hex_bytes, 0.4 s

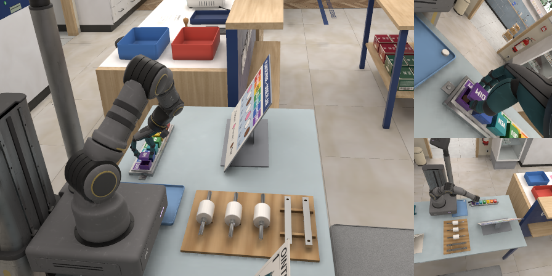R -247 776 1204, 0 100 0, -99 0 15, 28, tips 13 19 104, 18 60 105, 3 60 105. Base. Camera 1682, -3 51 86, 100 5 0

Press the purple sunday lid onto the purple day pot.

805808823800800800D62800800800800800800800800800800800800
